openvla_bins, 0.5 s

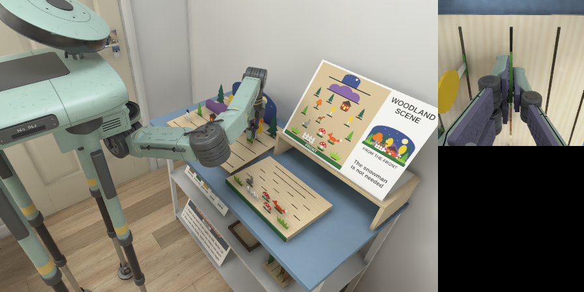R 126 -49 1204, -1 77 64, -75 41 -51, 2. Base. Camera 824, 1 -77 -63

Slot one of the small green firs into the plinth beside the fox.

137 139 106 128 129 128 0 128 128 128
